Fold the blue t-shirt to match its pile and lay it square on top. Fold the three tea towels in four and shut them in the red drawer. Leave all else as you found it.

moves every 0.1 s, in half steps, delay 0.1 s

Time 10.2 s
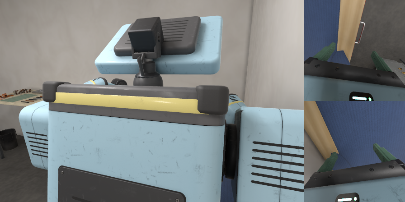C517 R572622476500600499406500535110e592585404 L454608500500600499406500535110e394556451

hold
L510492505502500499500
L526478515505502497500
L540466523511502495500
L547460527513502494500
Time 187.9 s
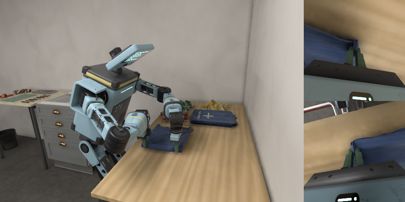C517 R481657521504600508533491594008e456602443 L528658504503600508467509406008e516588575

R501504502501500502497
R501504502500500500497 L503502501
R501490502500500500497 L504488502
R501474502 L504472502
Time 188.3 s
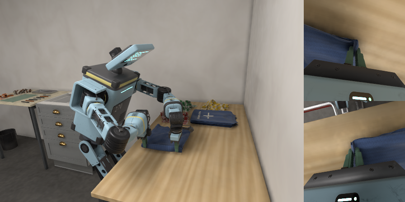C517 R481657521503600509533491594008e456601442 L528657504503600508467509406008e517587575

R500464504500500500497 L502462503502498499497
R500458504 L499458503502498499497
R500456504500500500497 L502456503500500500497
R500458504 L501456506500500500497
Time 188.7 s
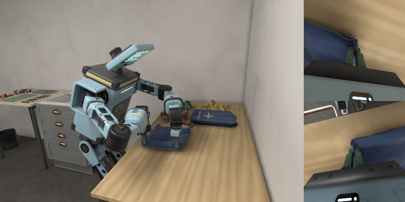C517 R481649522503600509533491594007e459598443 L529649505503600509468510406008e519583577

R503456505 L502454508500500500497
R504454507 L501454506500500500497
R504452510499500503500e524468509 L504452507500498500497
R505450511 L505450511498498501497e513468513
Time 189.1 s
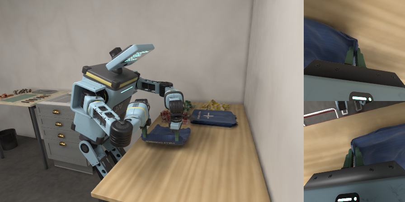C517 R481639523503600509533491594007e463592444 L529639506503600509468509406008e521577579

R508448514498498501500 L508448516498500501497
R509446518 L509446518498500501497
R509444518498500501500 L511444519498498501500
R511444519498498501500 L513444520498498501497
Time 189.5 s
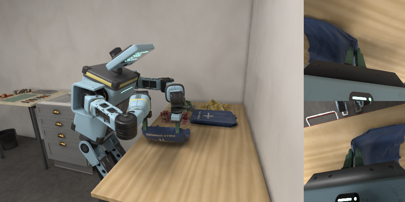C517 R483627526502600508532492594007e469585448 L531627510503600507468508405008e524571584

R514444519498498501500 L512444523498498501500
R513446520497498502500e528448527 L514444522498498501500
R511448519e521434520 L514446522498498501500
R513448518497498499500e518438522 L514448522497498502497
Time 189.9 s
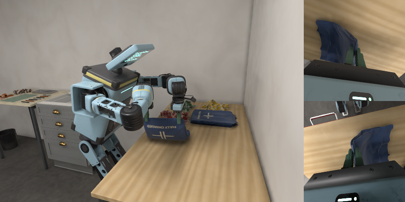C517 R486616530501600506531494595007e474577452 L534616514502600506470506405008e526566588

R512450516498496501500e516456523 L514452522497496502497
R515450517498496501500e513452520 L518450522497496499497
R518452517497496502500e510442520 L519452524498496501497
R519452516496494500500e509448523 L521450522497496502497
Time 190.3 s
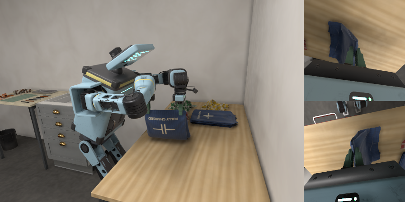C517 R489603534501600504529496596007e478562458 L538603520501600504472504404008e528560594

R521454515497494499500e508460525 L524454523497494502497
R521454515498494501500e505456523 L524454523497492499497
R522456513498492501500e500452519 L522456521497492499497
R520458509497492499500e499458517 L522458524498492501497
